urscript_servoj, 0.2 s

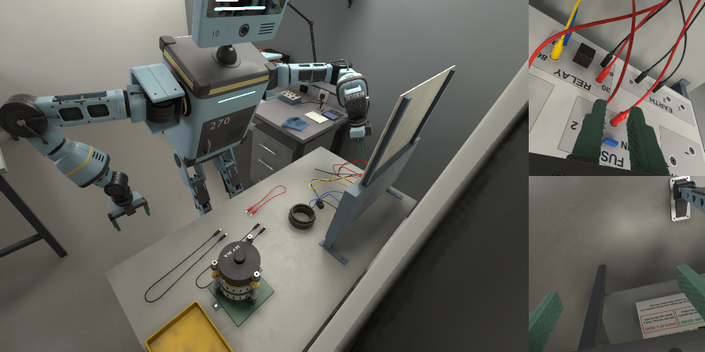R joints 85 108 -147 130 -164 32 -118, 30 -448 717, -1 2 -100, 0 100 2, 110. L joints 122 58 -97 110 70 -81 75, 549 321 1026, 42 14 -90, -35 94 -1, 22. Torso joints 447. Base. Camera 813 -547 1563, -50 56 -66, 69 72 9
servoj([1.4860, 1.8820, -2.5655, 2.2630, -2.8693, 0.5522, -2.0660]) # right
rq_move(0) # right
servoj([2.1259, 1.0041, -1.7013, 1.9280, 1.2277, -1.4153, 1.3145]) # left
rq_move(205) # left
set_torso([0.447])
set_base([0.000, 0.000, 0.0000])

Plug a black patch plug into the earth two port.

servoj([1.4850, 1.8811, -2.5645, 2.2599, -2.8674, 0.5485, -2.0673]) # right
servoj([2.1265, 1.0014, -1.7011, 1.9282, 1.2278, -1.4173, 1.3167]) # left
set_base([0.000, -0.002, 0.0000])
